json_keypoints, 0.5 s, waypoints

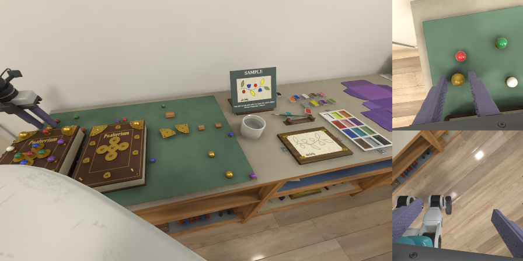R 311 -309 295, 0 0 -100, -17 -98 0, 128. L 261 823 36, 14 10 -98, 62 -78 0, 39. Base. Head 27 46. Camera 142 37 481, 62 32 -72, 46 -89 0
{"right": {"points": [310.6, -309.3, 414.9, 323.7, -236.1, 295.1, 298.0, -381.9, 294.7]}, "left": {"points": [244.1, 810.5, 154.0, 279.2, 799.9, 35.9, 242.1, 846.2, 35.7]}, "base": [0.0, 0.0, 0.000], "head": [0.473, 0.803]}

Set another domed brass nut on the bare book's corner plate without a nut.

{"right": {"points": [310.8, -309.4, 414.9, 323.8, -236.2, 295.1, 298.1, -382.0, 294.7]}, "left": {"points": [244.4, 810.4, 142.2, 267.5, 815.1, 24.1, 254.8, 830.9, 24.0]}}
